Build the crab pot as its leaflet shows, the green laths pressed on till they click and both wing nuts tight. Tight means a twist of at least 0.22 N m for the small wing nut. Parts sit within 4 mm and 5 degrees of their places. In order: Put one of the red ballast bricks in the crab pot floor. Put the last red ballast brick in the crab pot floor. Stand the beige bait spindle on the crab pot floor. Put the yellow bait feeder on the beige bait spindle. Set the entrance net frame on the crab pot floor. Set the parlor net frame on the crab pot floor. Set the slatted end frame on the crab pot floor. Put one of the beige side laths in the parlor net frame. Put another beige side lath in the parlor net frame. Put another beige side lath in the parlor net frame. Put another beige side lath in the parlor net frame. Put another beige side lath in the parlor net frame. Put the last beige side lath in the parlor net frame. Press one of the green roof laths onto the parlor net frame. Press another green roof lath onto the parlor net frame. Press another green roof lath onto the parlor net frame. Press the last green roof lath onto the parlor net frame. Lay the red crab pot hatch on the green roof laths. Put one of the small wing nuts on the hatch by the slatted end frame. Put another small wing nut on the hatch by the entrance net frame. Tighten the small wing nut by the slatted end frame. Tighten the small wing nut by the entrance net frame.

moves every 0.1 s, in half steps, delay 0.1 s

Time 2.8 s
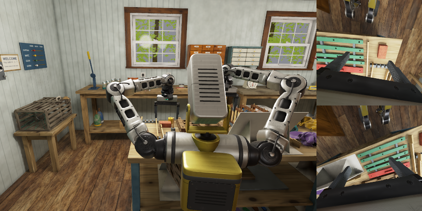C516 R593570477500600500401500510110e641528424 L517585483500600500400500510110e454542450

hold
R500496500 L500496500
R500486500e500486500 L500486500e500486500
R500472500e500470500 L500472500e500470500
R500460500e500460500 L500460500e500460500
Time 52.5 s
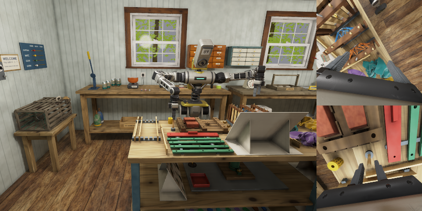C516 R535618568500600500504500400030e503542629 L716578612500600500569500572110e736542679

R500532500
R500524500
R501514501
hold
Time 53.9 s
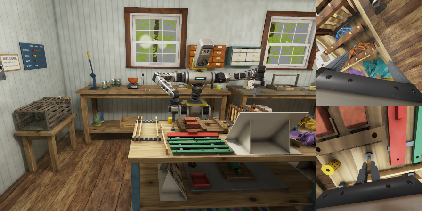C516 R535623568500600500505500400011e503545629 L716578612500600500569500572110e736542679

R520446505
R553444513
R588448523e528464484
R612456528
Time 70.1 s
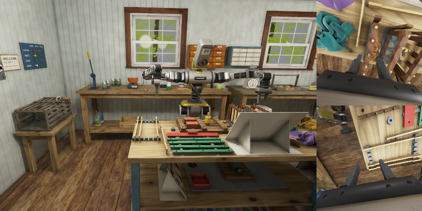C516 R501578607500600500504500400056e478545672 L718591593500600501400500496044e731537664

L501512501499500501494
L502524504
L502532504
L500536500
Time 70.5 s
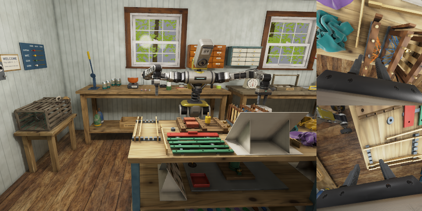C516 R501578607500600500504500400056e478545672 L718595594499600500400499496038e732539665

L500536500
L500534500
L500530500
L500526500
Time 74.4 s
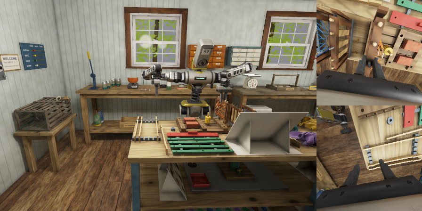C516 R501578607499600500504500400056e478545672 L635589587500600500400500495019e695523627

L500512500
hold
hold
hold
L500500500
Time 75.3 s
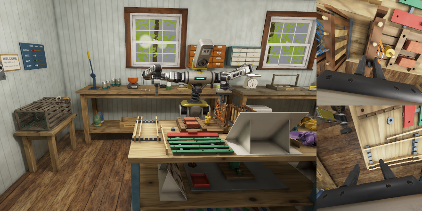C516 R501578607500600500504500400056e478545672 L635594587500600500400500495019e694524626

L500510500
L500510500
L500510500
L500510500
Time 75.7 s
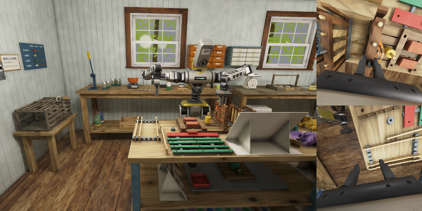C516 R501578607500600500504500400056e478545672 L635596587500600500400500495019e694526626

L500510500
L500508500
L500508500500502500517e497496500
hold
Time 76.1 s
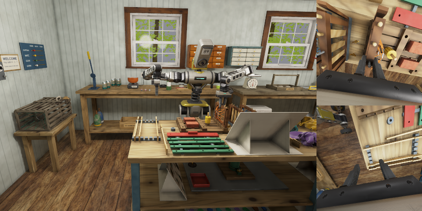C516 R501578607500600500504500400056e478545672 L635599587500600500400500496021e694526625

hold
hold
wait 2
L500482500
L501460501
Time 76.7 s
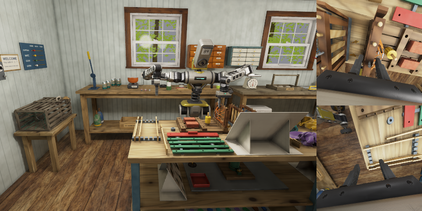C516 R501578607500600500504500400056e478545672 L635598587500600500400500496036e694526625

L511434502
L530422503
L571436505
L610460510500500500508
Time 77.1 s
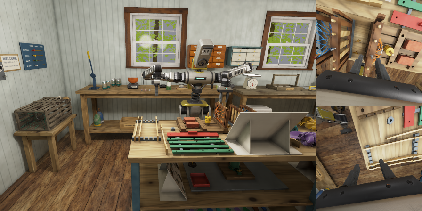C516 R501579607500600500504500400056e478545672 L640584588500600500400500496036e700521632

L631484513
L634500513e580518570
L631512513
L628520513
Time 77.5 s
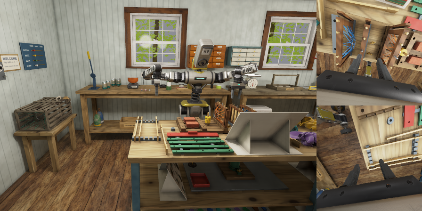C516 R501578607500600500504500400056e478545672 L669581590499600500400499496044e718525646

L617528511
L597534509
L557536506
L523534502
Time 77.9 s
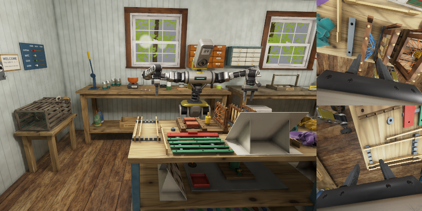C516 R501578607500600500504500400056e478545672 L690586592499600500400499496044e726532655

L506520500
L500506500
hold
hold
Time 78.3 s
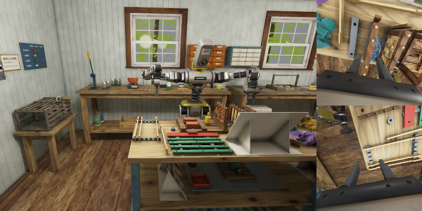C516 R501578607500600500504500400056e478545672 L693591593500600500400500496044e727534656

L500518500500498500494
L500536500
L500544500e500506497
L500544500
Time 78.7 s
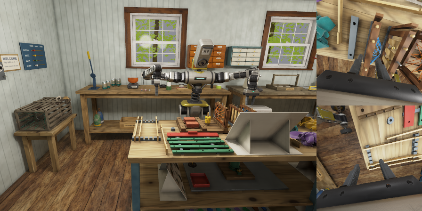C516 R501578607499600500504500400056e478545672 L693596593500600500400500495038e728535656

L500540500
L500534500
L500520500
hold
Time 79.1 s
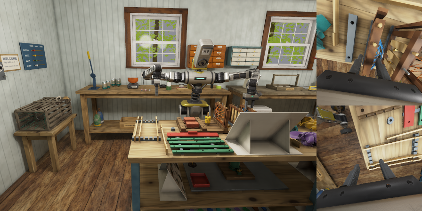C516 R501578607500600500504500400056e478545672 L693604593500600500400500495038e727537655

hold
L500500500500500500462
hold
hold
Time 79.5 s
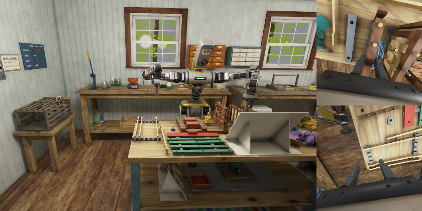C516 R501578607500600500504500400056e478545672 L693605593500600500400500495019e727537655

hold
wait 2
L500482500
L500464500
L500446500
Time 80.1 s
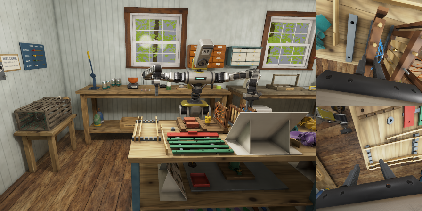C516 R501579607499600500504500400056e478545672 L693602592500600500400500496019e727537655

L499430501
L497408500
L491388498e487458499
L473380497e478448491
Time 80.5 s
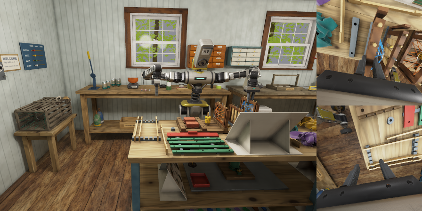C516 R501578607499600500504500400056e478545672 L693585593500600500400500495019e727533656

L452384497e469446480
L429396492
L409410490
L392430491
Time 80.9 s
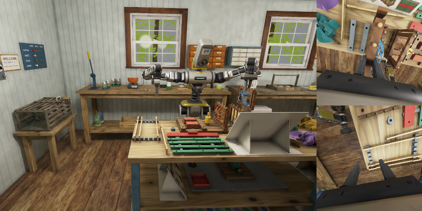C516 R501578607499600500504500400056e478545672 L680561592500600500400500495019e720521652

L382446490
L378462489e423456454
L375476489e416462456
L372490489e413472456
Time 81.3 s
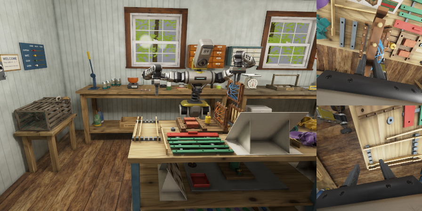C516 R501578607499600500504500400056e478545672 L654550590500600501400500495019e705511642

L369504490e409482455
L372518489e406492458
L375530489e406502461
L381544489e406510464
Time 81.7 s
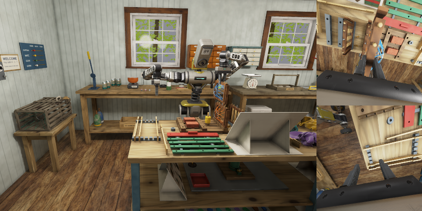C516 R501579607499600500504500400056e478545672 L626552588500600501400500495019e685506633

L388558490
L400578491
L416594491
L439604493
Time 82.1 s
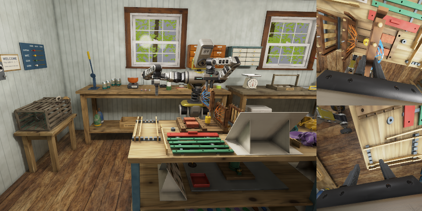C516 R501579607499600500504500400056e478545672 L599569586500600500400500495019e661513624

L462604495
L484588497
L497566497
L501544499
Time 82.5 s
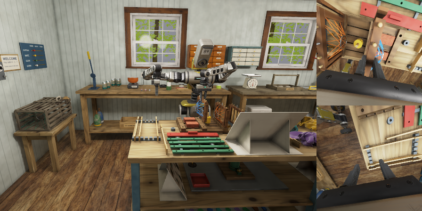C516 R501579607499600500504500400056e478545672 L594587585500600500400500495019e657521620

L500526500
L501512501
hold
hold
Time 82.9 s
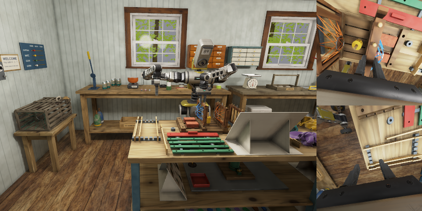C516 R501579607500600500504500400056e478545672 L594593586500600500400500496019e657524619

hold
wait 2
L501502499
L501506499500502500500
L500508500
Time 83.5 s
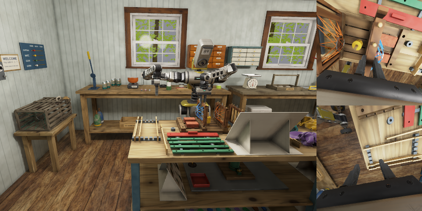C516 R501578607500600500504500400056e478545672 L594593585500600500400500496019e657524619

L499508501
L499510501
L500510500
L500512500
